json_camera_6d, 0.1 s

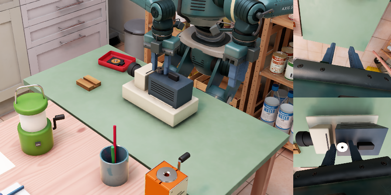R 47 -98 1386, -2 83 56, 85 31 -43, 34. L 255 -51 1168, -3 83 56, 69 -38 61, 36. Base. Camera 854, 3 -83 -56
{"right": {"position": [0.047, -0.098, 1.386], "rotation": [0.527, -0.469, 0.709, 0.850, 0.310, -0.426], "gripper": 0.034}, "left": {"position": [0.255, -0.051, 1.168], "rotation": [-0.719, -0.408, 0.563, 0.694, -0.382, 0.610], "gripper": 0.036}, "base": [0.000, 0.000, 0.000]}

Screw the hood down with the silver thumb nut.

{"right": {"position": [0.047, -0.099, 1.385], "rotation": [0.066, -0.562, 0.824, 0.998, 0.053, -0.044], "gripper": 0.034}, "left": {"position": [0.255, -0.051, 1.168], "rotation": [-0.719, -0.409, 0.563, 0.694, -0.382, 0.610], "gripper": 0.036}, "base": [0.000, 0.000, 0.000]}
